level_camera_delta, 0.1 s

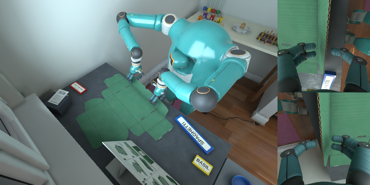R -22 791 776, -6 100 -4, -78 -7 -62, 35, tips 0 -26 129, 12 26 131, -12 26 130. L 130 791 583, -6 100 -5, 78 8 62, 35, tips 0 26 130, 12 -26 130, -12 -26 130. Base. Camera 838, 0 77 64, 100 -1 0

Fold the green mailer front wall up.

R499500500500500500494t500502500i500495500m500495500 L498499499500500500494t500499500i500505500m500505500
